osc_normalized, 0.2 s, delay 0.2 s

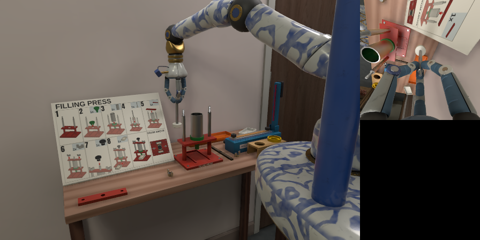R 606 281 944, 0 0 -100, 100 0 0, 5, tips 0 -10 146, 10 5 146, -10 5 147. Base. Camera -376 473 1137, 94 -19 -27, -21 -98 -3

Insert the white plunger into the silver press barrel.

[-0.194, -0.085, 0.209, -0.006, -0.005, 0.099, 0.94, 0.000, 0.000, 0.000, 0.000, 0.000, 0.000, 0.000, 0.000, 0.000, 0.000, 0.000, 0.000]
